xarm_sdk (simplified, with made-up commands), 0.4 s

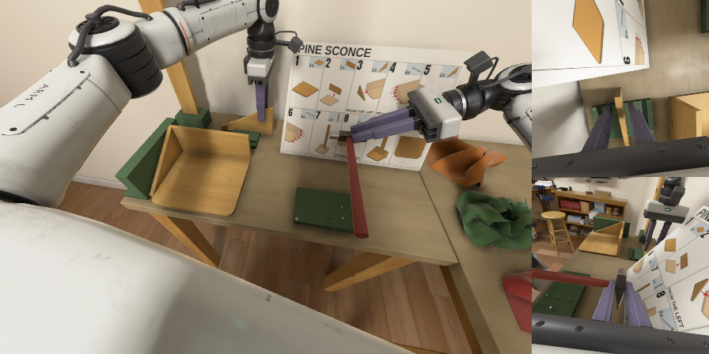R 558 -65 129, -16 85 -50, 98 19 0, 21. L 625 213 85, 0 0 -100, -99 -17 0, 32. Base. Head 20 52. Camera 141 26 415, 58 21 -79, 34 -94 0
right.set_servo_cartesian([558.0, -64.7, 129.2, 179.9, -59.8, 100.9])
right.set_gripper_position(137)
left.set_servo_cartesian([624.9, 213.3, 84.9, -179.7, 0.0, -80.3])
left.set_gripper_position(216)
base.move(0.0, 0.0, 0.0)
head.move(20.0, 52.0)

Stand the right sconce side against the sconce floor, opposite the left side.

right.set_servo_cartesian([557.8, -64.8, 129.8, 180.8, -59.9, 100.1])
right.set_gripper_position(0)
left.set_servo_cartesian([625.0, 213.3, 85.9, -179.9, 0.0, -80.5])
left.set_gripper_position(3)
base.move(-0.2, 0.0, 0.0)
head.move(19.9, 52.0)
